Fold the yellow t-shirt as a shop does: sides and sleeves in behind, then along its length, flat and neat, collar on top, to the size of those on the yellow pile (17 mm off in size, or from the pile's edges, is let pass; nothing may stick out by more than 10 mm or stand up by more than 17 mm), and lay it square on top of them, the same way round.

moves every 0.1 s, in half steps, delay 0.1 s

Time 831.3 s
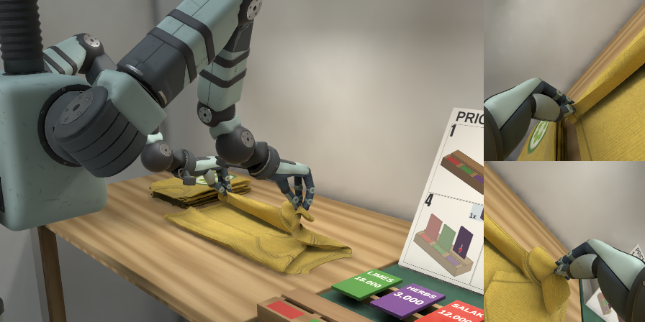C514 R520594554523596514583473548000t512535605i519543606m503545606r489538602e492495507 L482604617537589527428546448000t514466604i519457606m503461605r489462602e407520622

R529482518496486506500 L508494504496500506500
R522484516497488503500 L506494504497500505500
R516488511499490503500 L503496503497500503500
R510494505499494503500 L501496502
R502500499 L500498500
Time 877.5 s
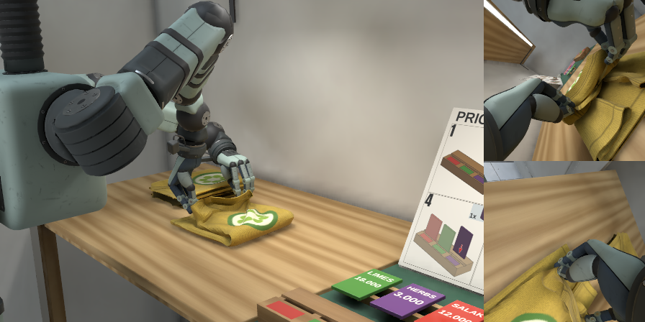C514 R465603582533590471433544559000t511535604i518541605m502542605r489539603e480507528 L491602601521587456462549579000t511466604i518460605m502459606r489462602e411542623

hold
R499500498
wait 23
Li496522487
hold
hold
hold
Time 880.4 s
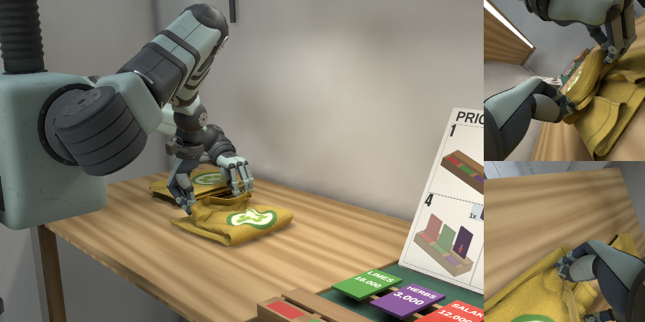C514 R465603583534589470433546558000t511535604i518541605m502542605r489539603e478508529 L490603602521587455463550578000t511466604i518460605m502459606r489462602e411544622

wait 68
Re515520501
Re527534499
Re527538499
Re524544502
Re523544501
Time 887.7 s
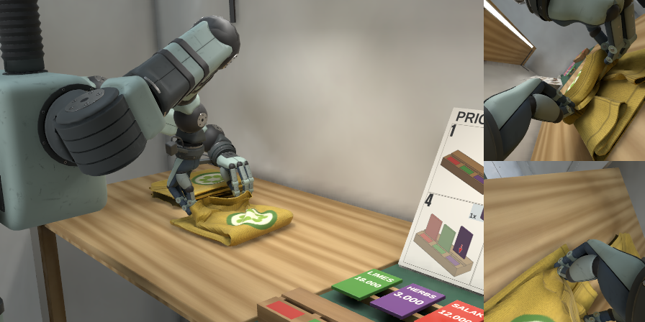C514 R465603583534589470433545558000t511535604i518541605m502542605r489539603e483513529 L490603602521587455463550578000t511466604i518460605m502459606r489462602e411544622

Re518544502
R499500496 L497500499
R497500497497500499500 L497500499497498499500
R495500497497498497500 L495500497
R491500499497498497500 L495500497497498497500
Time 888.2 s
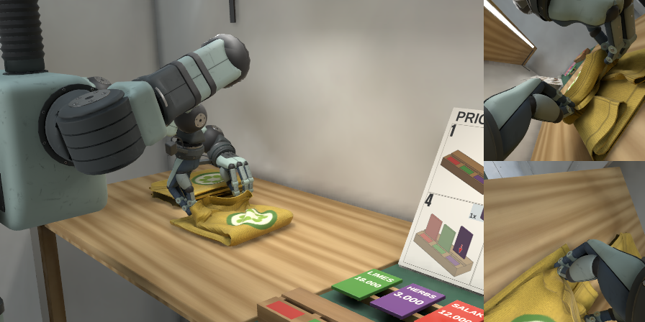C514 R465604583535589469433546558000t511535604i518541605m502542605r489539603e486521529 L490604602522586454463551577000t511466604i518460605m502459606r489462602e411544622

R493502498497498497500 L496500499495498497500
R495502497498498494500 L496502499495498497500
R493502498498498494500 L496502499495498497500
R493500498496498495500 L495502497495498497500
R493500498 L495502497
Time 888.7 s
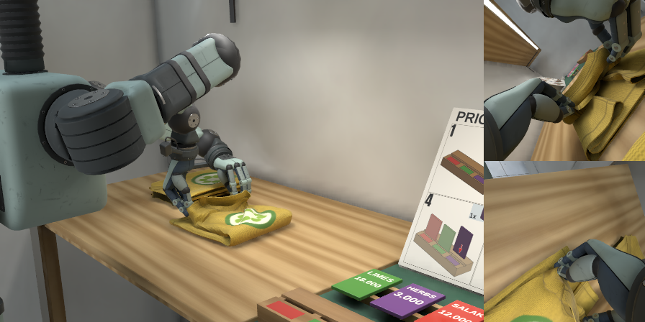C514 R463604583539586468434551555000t511535604i518541605m502542605r489539603e483520531 L489604602525583450463555574000t511466604i518460605m502459606r489462602e409547623

R493500498497498497500 L495500497497500497500
R495502497497498497500 L497500497497498497500
R495502497499498496500 L497500499497498499500
R497500497499500498500 L497500499497500499500
hold
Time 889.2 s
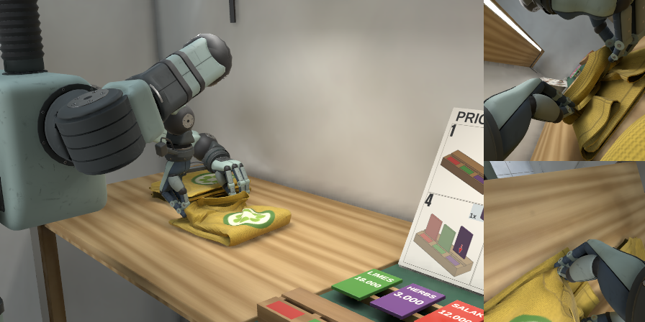C514 R462605584542584466434554553000t511535604i518542605m502542605r489539603e479520533 L488605603527581448463558572000t511466604i518460605m502459606r489462602e408549623

hold
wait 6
Rt507532480i497479488m502490494r500501500 Lt507467481i497520489m502511494r500499500
Rt504515492i499494496m501501498r499510501 L499496496t504484492i499505497m501499498r499490501
R499496498t502491500i500513501m501512500r499517501 L499496496503500501500t502508500i500485501m500486500r499483501
R499496498503500501500t501479501i500519501m499521501r499520500 L497496499t502519501i500479502m500482500r500479501
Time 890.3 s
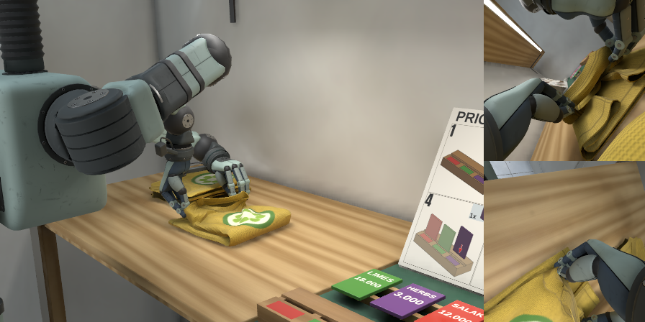C514 R462605583542584466435554553000t511536604i518542605m504543605r489541603e479520534 L488605602527581448463559572000t511466604i518460605m503458606r489459603e408549623

R499496496503500503500t502476501i499519499m500520500r500514499e509508497 L497496499503500501500t503523501i500476499m501479499r501486500
R499496496t501482501i499515499m500513500r501508499 L497498499503500503500t501517500i499484499m501487499r501492499
R499496498503500503500t500493500i499507499m500504499r501506499 L499496498503500503500t500506500i499493499m500494500r501494499
R497498499503500503500t500499500i500502500 L497496497504500501500i500499500
R497498499503500503500m500499500 L497496497505500503500
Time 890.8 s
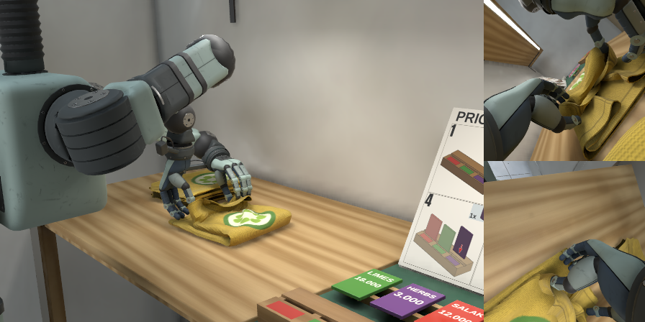C514 R461604584540586468433552554038t513514605i517564605m503565605r489561602e481521533 L488604603525583450462556573038t513486604i518435605m504436605r489439603e408547624

R497496499504500505500t500501500 L497496499505500503500t500499500
R496496501504500507500 L496496499508500504500
R496498501507502508500 L494496502510500505500
R494498502507502508500 L495496504510500505500
R493496504508502510500 L493496504513500506500
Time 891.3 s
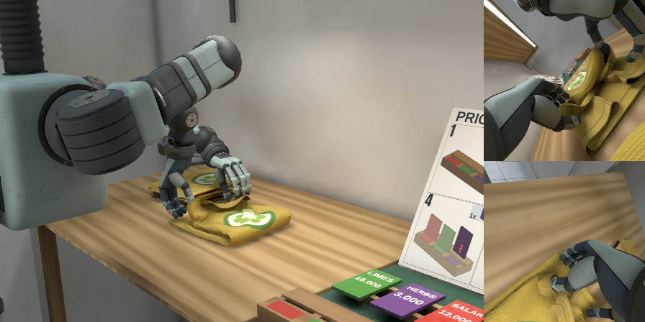C514 R460604585536589471431546556037t513515605i518564605m503564605r489564602e484521531 L487604604523586455461550577037t513485604i518436605m503436606r490436602e407543624

R492496507510502509500 L491496505515500506500
R492496507510502511500 L492496507515500508500
R491496505510502511500 L491496505513500508500
R494498506510504509500 L493496504513500506500
R492498507510504509500 L492496507515500506500
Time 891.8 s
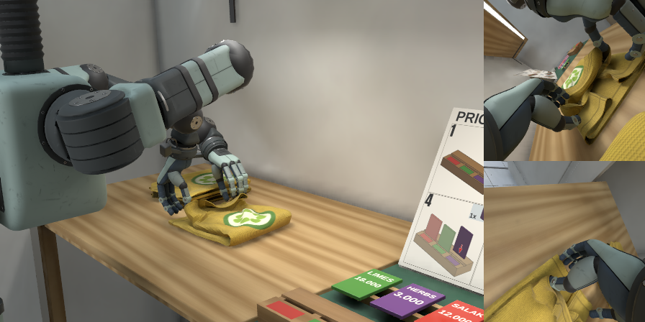C514 R458603587526594478428534561037t513515605i518564605m503564605r489564602e489523528 L485603606517593466458538582037t513485604i518436605m503436606r490436602e407536624

R490498508510504511500 L490496508515500508500
R492496507510504511500 L489496506515498508500
R492496507510502509500 L489496506515498508500e503480497
R492498507510502509500 L490496508516498509500e505484496
R491498510510504511500 L491496510516498509500
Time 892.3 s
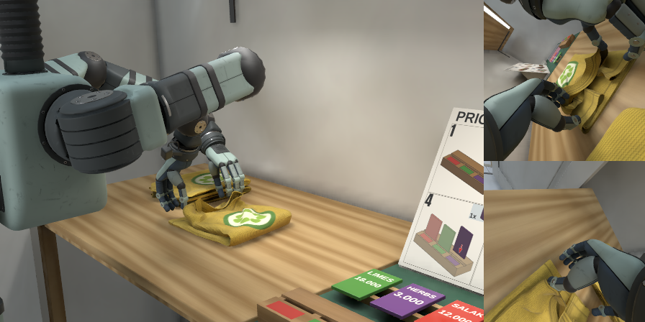C514 R456603590516598486428522566037t513515605i518564605m503564605r489564602e493526525 L482603609511597479455524586037t513485604i518436605m503436606r490436602e407529624

R492498507510506509500 L490496508515498508500
R493496504510504509500 L489496506513498506500
R494496502507504508500 L491496505510496505500
R496496499507506508500 L493494504508496504500
R495492497507506508500 L493490504508496504500
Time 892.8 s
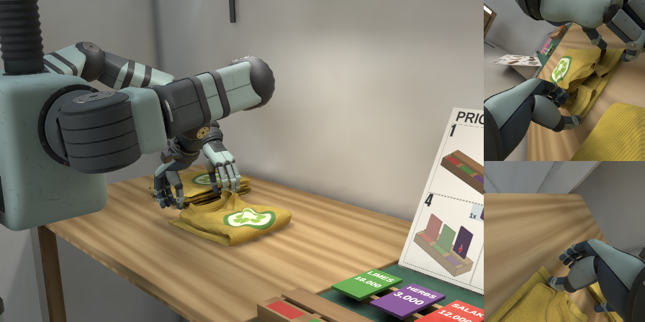C514 R453603593507600493429510570037t513515605i518564605m503564605r489564602e497530522 L480603612505600492452509587037t513485604i518436605m503436606r490436602e407524623

R497486497508506506500e513514487 L495486504506496504500
R495482497508508506500 L495482504506494504500
R494480496506508506500 L495478504505494503500
R494476496506508504500 L495476504505494503500
R494472496506510504500 L497472503505494503500
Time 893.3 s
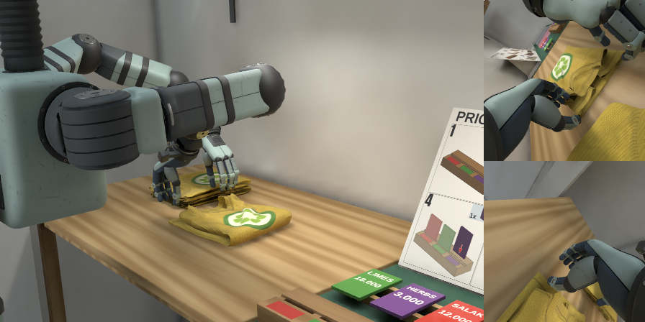C514 R452599593500600500434501575037t513515605i518564605m503564605r489564602e501533518 L478599615502600498447503585037t513485604i518436605m503436606r490436602e406519623

R494470494506510504500 L499470503503492501500
R496470493506508504500 L498470501501492502500
R499480496 L497480499
hold
hold
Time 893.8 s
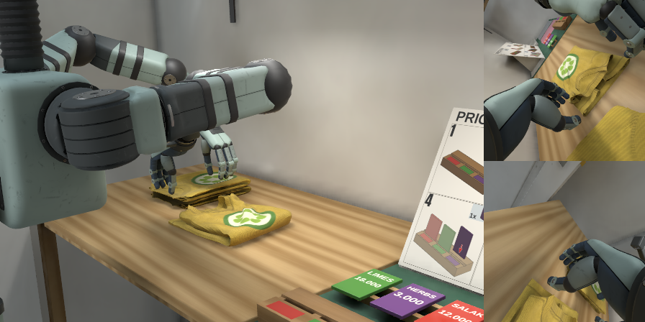C514 R451593593497600504440495579037t513515605i518564605m503564605r489564602e503531515 L478592616500600500442500582037t513485604i518436605m503436606r490436602e403515622

hold
R499500496
hold
R498500494
hold
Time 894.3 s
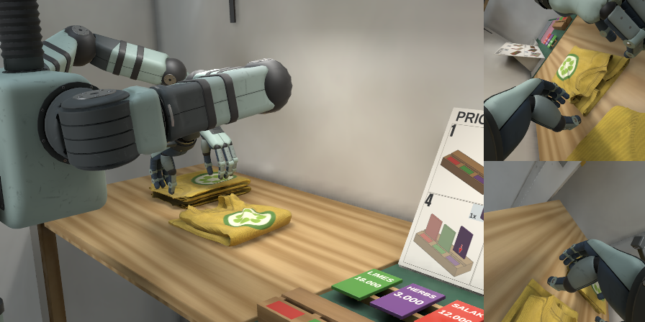C514 R451593592497600504439495579037t513515605i518564605m503564605r489564602e503531515 L478593616500600500443500582037t513485604i518436605m503436606r490436602e403515622

hold
hold
R499498492 L503500484505502503500
R499498485 L507500472511502507500
R500498481500498500500 L508500468513502508500
R498498482 L508502468513504508500e525494485
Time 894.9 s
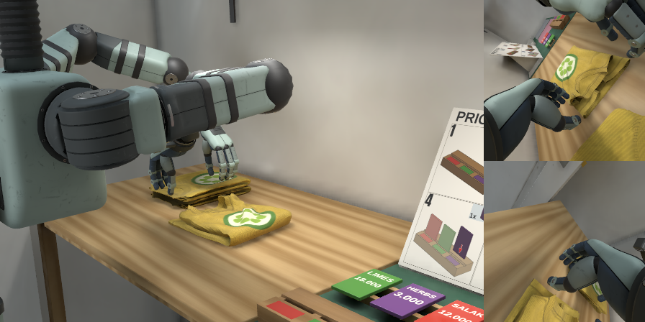C514 R450593591497600504439495579037t513515605i518564605m503564605r489564602e504531514 L478593614497600503443496582037t513485604i518436605m503436606r490436602e405514621

R496500482500496500500 L507502470511504507500
R498498482 L506504473511502507500
R499498479500496500500 L508502474511502507500
R499498477 L506504475511502507500
R498498475500496500500 L507506477511502507500
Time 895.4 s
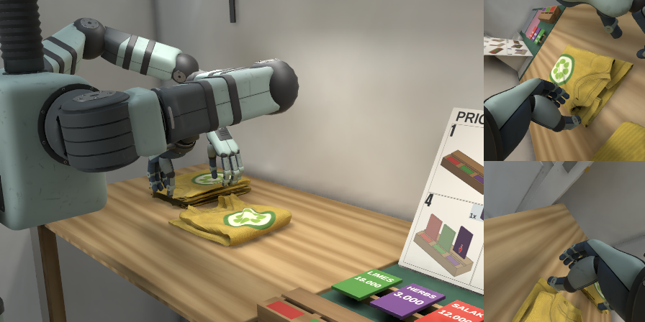C514 R450593587497600504437495577037t513515605i518564605m503564605r489564602e506531511 L480594607491599514446483583037t513485604i518436605m503436606r490436602e411511617

R497498478 L506506479510502505500
R497500480500496500500 L507506483510502505500
R498500482 L508506485508500506500
R499500484500496500500 L508508487511500507500
R499498485 L506512487511500507500
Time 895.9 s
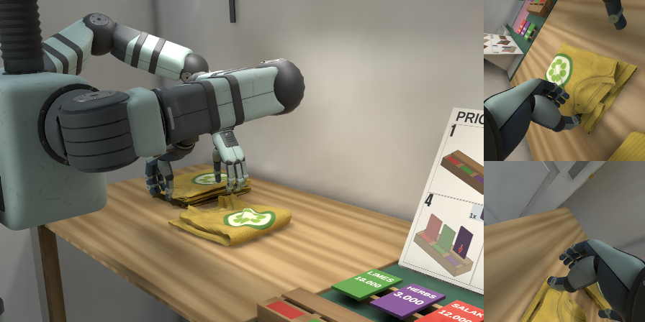C514 R450593581497600504435495575037t513515605i518564605m503564605r489564602e508530508 L482596602485596523449472581037t513485604i518436605m503436606r490436602e418509612

R498498488500498500500 L506514487510500505500
R499498492500498500500 L506514487508500506500
R500500494 L505514490508500506500
R500500494502498499500 L505516490508500506500
R499500496500496500500 L503514490508500504500
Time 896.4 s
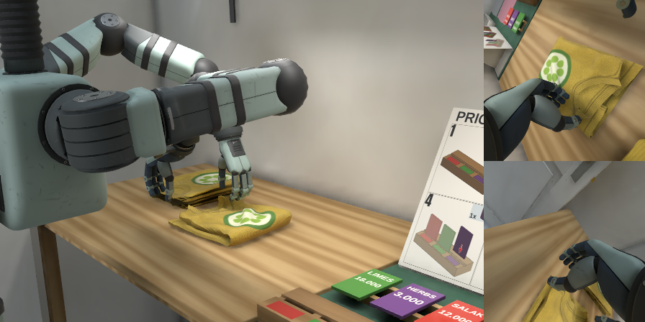C514 R450593579496600504433495574037t513515605i518564605m503564605r489564602e508530506 L484600600480592532451462578037t513485604i518436605m503436606r490436602e425509607

R499500496 L502510493508500504500
R499498496500498500500 L499506496508500504500
R498498494 L497504499
R498498494500498500500 L495502504503500501500
R499500496 L491500510503500501500
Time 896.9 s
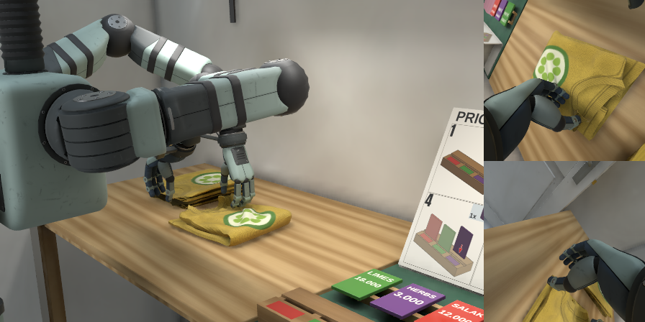C514 R450593578496600504431495572037t513515605i518564605m503564605r489564602e509530506 L485603599476590538452455576037t513485604i518436605m503436606r490436602e429510604

R499500498500498500500 L489500512503500501500
R499500496 L487500513503500501500
R499500496502498499500e503510497 L487500513
R499500496 L487498513
R499500496500498500500 L487498513
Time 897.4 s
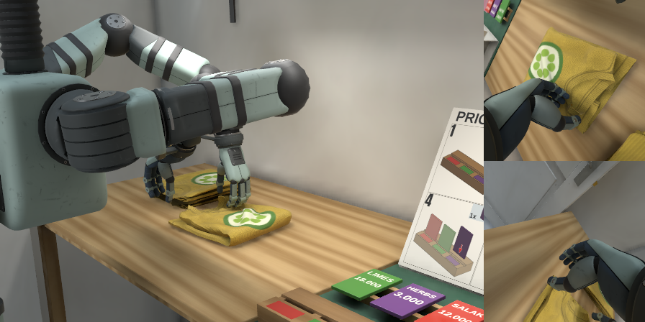C514 R450593577496600504430494571037t513515605i518564605m503564605r489564602e509531505 L482603602475588539453453575037t513485604i518436605m503436606r490436602e428510605

L488498515
R499500498500498500500 L488500515
L487500513
R501500496500498500500 L487498513
L488498515
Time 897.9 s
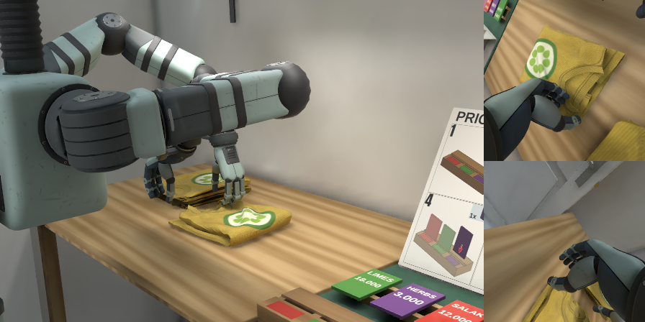C514 R450593577496600504429494570037t513515605i518564605m503564605r489564602e509531505 L479603606475589539453454575037t513485604i518436605m503436606r490436602e425509607

R499498496500498500500 L488500515
L489500512
R499500498 L489500512
L489500512
R499500496500498500500 L488500515
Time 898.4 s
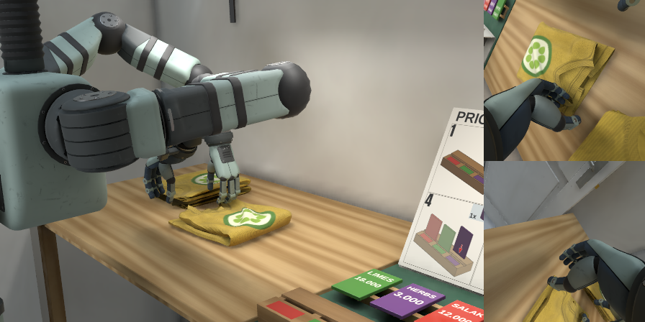C514 R450593577496600504428494569037t513515605i518564605m503564605r489564602e509531505 L476603611475589539453454575037t513485604i518436605m503436606r490436602e423509608

R499500496 L488500515
L489500512
R499500498 L489498512e496508508
L491498510e496508508
R499500498 L492498507
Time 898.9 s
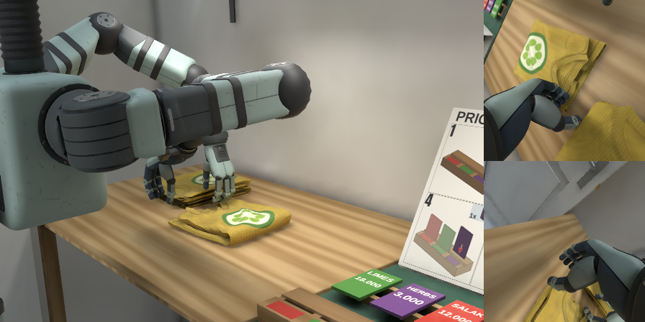C514 R450594576496600504427494568037t513515605i518564605m503564605r489564602e509531505 L474604615475589539453454575037t513485604i518436605m503436606r490436602e420509610

L495496504
R499500496 L497492503497500499500
L499486503494500496500
L499482503492500494500
L496478501490500495500
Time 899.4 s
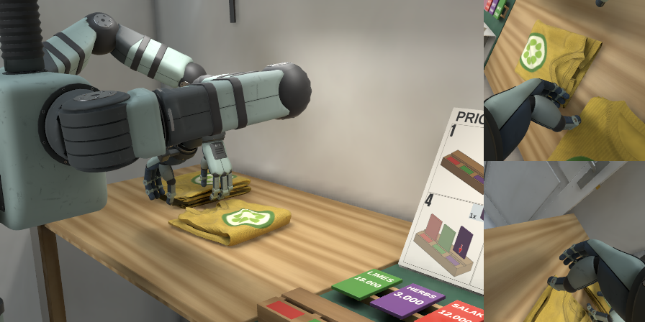C514 R450594576496600504427494568037t513515605i518564605m503564605r489564602e510532505 L473602616477590537452456576037t513485604i518436605m503436606r490436602e418509612

R499500498 L497474503489500493500
L499470503489500491500
R499500498 L498472501487500492500
L497482499
R499500498500498500500 L499494498497500499500
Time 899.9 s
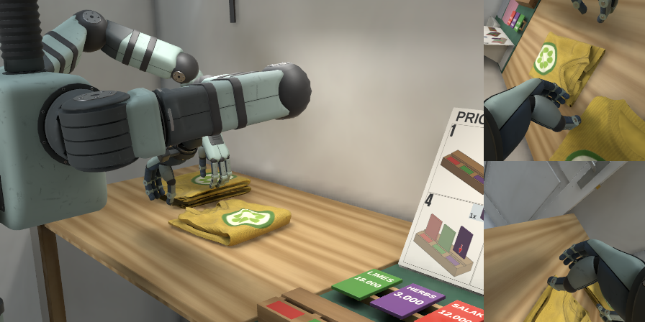C514 R450594576496600504427494568037t513515605i518564605m503564605r489564602e510532505 L473596617483595527450468580037t513485604i518436605m503436606r490436602e411507615

L501498497
hold
hold
hold
R497498499
hold
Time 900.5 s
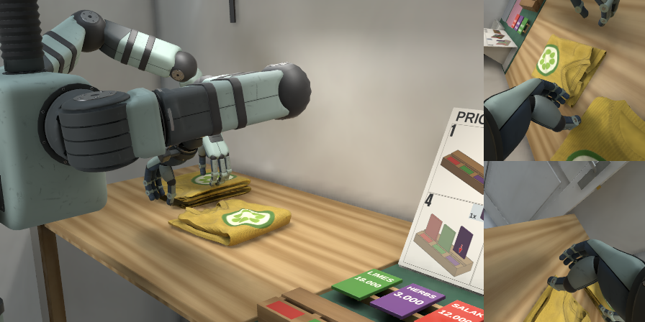C514 R450594576496600504427495568037t513515605i518564605m503564605r489564602e509532505 L473595617483595526450469581037t513485604i518436605m503436606r490436602e411507615

R500496500
hold
hold
R499500496
R501502497499500498500t500503500i500497500m500497500r500497500 L501498497499498498500t500497500i500503500m500503499r500503500
R505504503t500505499i500498500m500499500 L504500494494498496500t500496499i499502500m500502499
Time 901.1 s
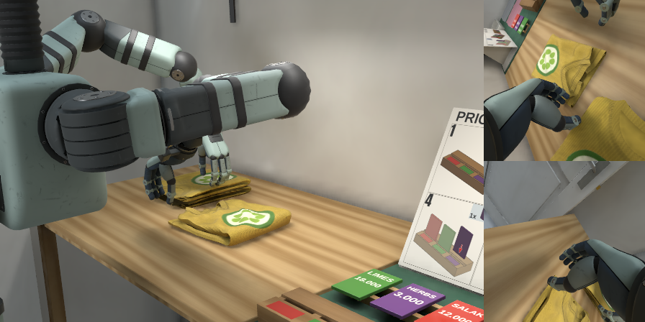C514 R450594576496600503427495568037t513515605i518564605m503564605r489564602e509531505 L473595617483595526449469581036t513485604i518436605m503436606r490436602e411507615

R508504506499500498500t501515497i500493499m500496499 L508504491492498494500t501486498i499507499m500505499
R511506507497500497500t500501500i500499500m500499500 L511504490489496493500t500499500i500501500m500502500
R511506509496498495500t500507499i500496500m500497500 L515504489489494491500t500494500i500504500
R512508511497498497500t499494502i500502501m500500501 L514506487487496492500t499505501i500498501
R515508512497498497500t499496501 L514506487486496490500
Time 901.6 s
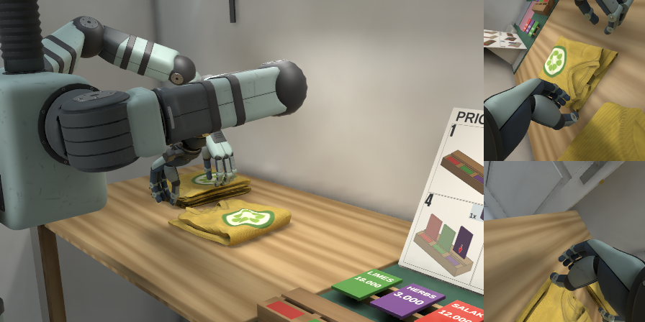C514 R453596579499600501426499567024t513523604i518559605m503560605r489561602e508531507 L476597615489598517445480581025t513478604i518441605m503440605r490439602e410510618

R516508509496498495500 L516506486486494490500
R516508509496498495500 L516506486486494490500
R516510509497498497500t500499500 L516506486486494490500
R514510510499500496500 L516504486485494488500
R511508509498500494500 L513506487488496489500
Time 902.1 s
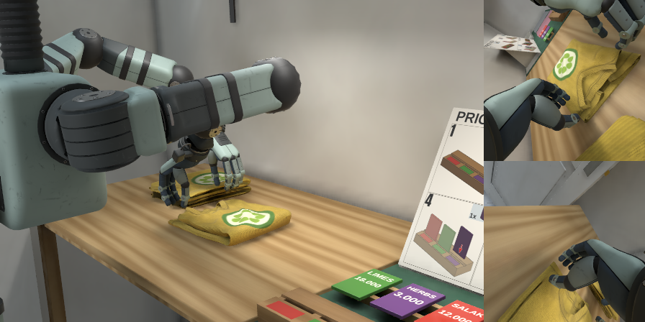C514 R458599582502600498425503566030t512518605i518561606m503560606r489561602e506530510 L481599611498600503439496579029t512481604i517439605m503440605r490439602e408517621

R511506507497498497500 L511504490490496491500
R510504505497498497500 L509502490491496492500
R508504504 L508502491494498496500
hold
hold
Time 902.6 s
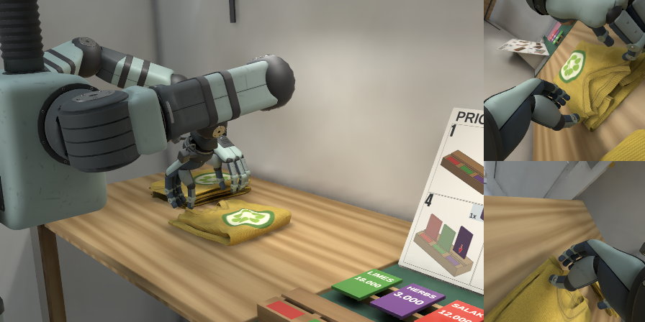C514 R460601585505600495425507565030t512518605i518561606m503560606r489561602e504529513 L484600609504600495437507578029t512481604i517439605m503440605r490439602e406522623

hold
R499500498 L499502498
R499506498e501514502 L499506498
R499512498 L499512498
R501516497 L497516499
R499518498 L497518499
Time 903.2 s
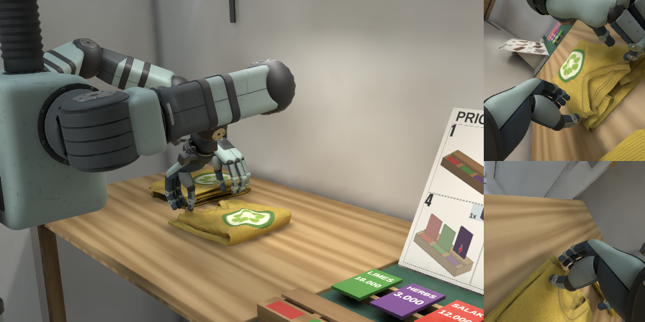C514 R460602585505600495425507565030t512518605i518561606m503560606r489561602e504531513 L485601609504600495437507577029t512481604i517439605m503440605r490439602e407523623

R499520498 L499518498
R499518498 L499518496
R499516498 L499518496
R499512498 L499512498
R499508498 L499506498
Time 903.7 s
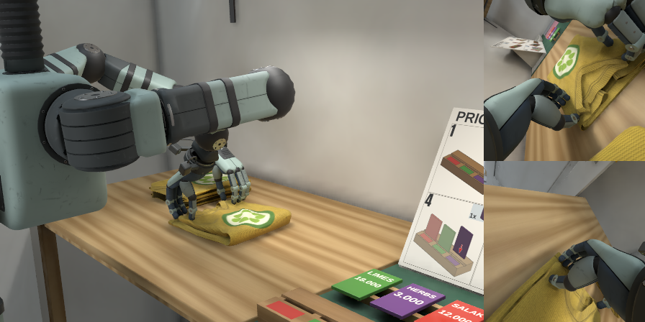C514 R460607585505600495425507565030t512518605i518561606m503560606r489561602e504534514 L484607609504600495437507577029t512481604i517439605m503440605r490439602e408526623

hold
L499500496
hold
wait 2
R503498495t500503500i500497500m500497500r500498500 L501498496t500498500i500503500m500501500r500503500
Rt500505500i500494500m500494500r500496500 L503498495t500495500i500506500m500504500r500506500
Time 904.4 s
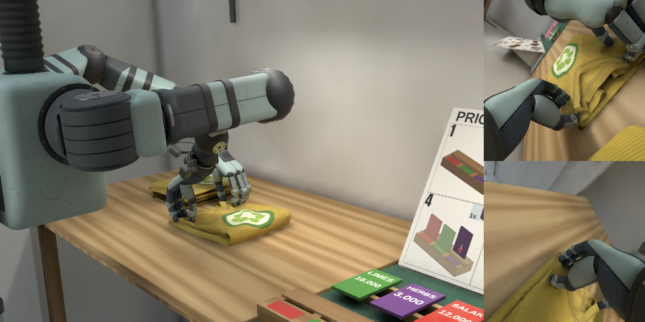C514 R460608585505600495425507565030t512518605i518561606m503560606r489561602e504535514 L484608609504600495437507577029t512481604i517439605m503440605r490439602e408526623

R504500492t500505500r500496500 L504498492
R504500492t500505500i500494500m500494500r500496500 L504498492t500496500i500506500m500504500r500506500
R504498492t500504500i500494500m500494500r500496500 L503498490t500496500i500506500m500504500r500506500
R503498495t500504500i500494500m500494500r500496500 L504498492i500506499m500504500r500506500
R503498495t500505500i500493500m500494500r500495500 L504498492t500497500i500506499m500504500r500506500
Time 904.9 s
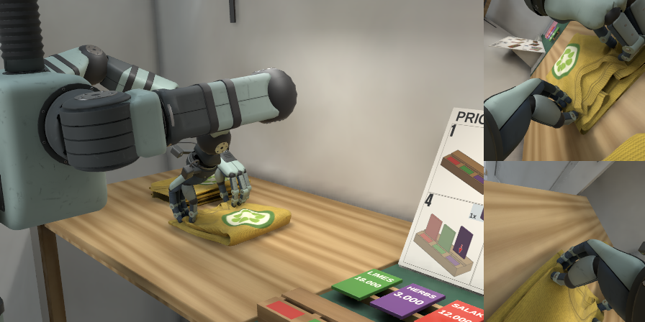C514 R462608584505600495425507565015t513525605i518552606m503552606r489555602e505534513 L485608608504600495437507578016t513476604i517448606m503445605r490447603e409526623

R504500494t500505500i500493500m500494500r500495500 L504500492t500496500i500506500m500504500r500506500
R504500492t500506500i500493500m500494500r500495500 L504500492t500496500m500504500r500506500
R502498493t500506499i500492498m500494499r500495500 L504498492t500496500i500504500m500504500r500506499
R503498495t501507499i500491497m500493499r500495500 L504498492t500495500i500506499m500504500r500506499
R504498494m500493499r500495500 L504498492t500495500i500506499m500504500r500506500
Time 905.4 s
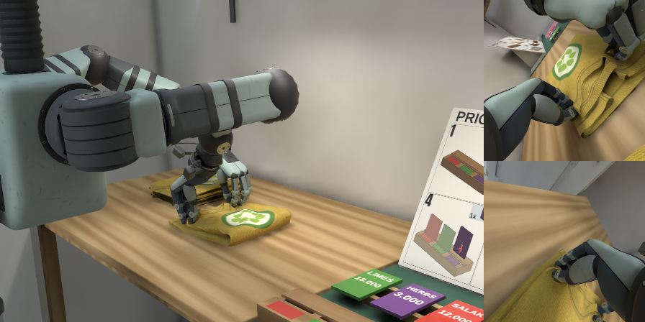C514 R463608583505600495425507565005t512528605i518545606m503544606r489548602e505534512 L487608606504600495437507577006t513471605i517454606m503451605r490456602e410526622

Rt501505499i499497499m500498499r500494500 L502498493t500495500m500505500r500505500
Rt503520493i498490496m501495496r500492500 Lt500494500i500505499m500505500e501514502
R499500498t505534484i497481492m501491494 Lt500492499i500505498m500505500
Rt507541476i497475487m501487492 Lt500491499m500505500
Lt500496499i500503499m500506500
